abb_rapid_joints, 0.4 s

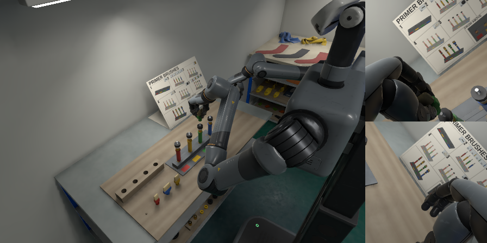R joints -11 64 0 133 54 -63 16, 476 -311 174, 1 0 -100, 94 35 0, 55, tips 16 10 124, 27 82 124, 6 82 124, -13 40 67. L joints 35 19 -47 120 11 -102 56, 504 -17 219, 0 -1 -100, -99 12 0, 7, tips 17 -34 123, 24 -58 124, 6 -57 124, -14 -43 56. Torso joints 751. Camera 38 711 875, 48 -61 -63, -81 -58 -6
T_ROB_R: MoveAbsJ [-11.5,64.3,0.4,133.1,53.7,-62.9,16.5], vmax, fine, tool0;
T_ROB_R: g_MoveTo 55.4;
T_ROB_R: Set_thumb [16.5,10.5,123.6];
T_ROB_R: Set_index [26.8,82.4,124.5];
T_ROB_R: Set_middle [5.6,82.3,124.4];
T_ROB_R: Set_ring [-13.1,40.0,66.6];
T_ROB_L: MoveAbsJ [35.0,18.8,-47.4,120.1,10.5,-102.5,56.0], vmax, fine, tool0;
T_ROB_L: g_MoveTo 6.8;
T_ROB_L: Set_thumb [16.7,-34.1,123.0];
T_ROB_L: Set_index [24.5,-57.6,124.5];
T_ROB_L: Set_middle [5.6,-57.2,124.1];
T_ROB_L: Set_ring [-13.6,-42.8,56.4];
Set_torso [750.9];

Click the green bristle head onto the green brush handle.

T_ROB_R: MoveAbsJ [-11.5,64.3,0.4,133.0,53.8,-62.9,16.4], vmax, fine, tool0;
T_ROB_R: g_MoveTo 55.0;
T_ROB_R: Set_thumb [16.5,11.4,123.9];
T_ROB_R: Set_index [26.4,82.4,124.5];
T_ROB_R: Set_middle [5.6,82.6,124.5];
T_ROB_R: Set_ring [-13.2,39.8,66.6];
T_ROB_L: MoveAbsJ [33.9,20.0,-47.8,120.6,11.5,-99.6,53.6], vmax, fine, tool0;
T_ROB_L: g_MoveTo 0.0;
T_ROB_L: Set_thumb [20.7,-62.5,110.6];
T_ROB_L: Set_index [23.5,-42.6,118.1];
T_ROB_L: Set_middle [5.6,-44.9,117.7];
T_ROB_L: Set_ring [-13.4,-42.9,56.4];
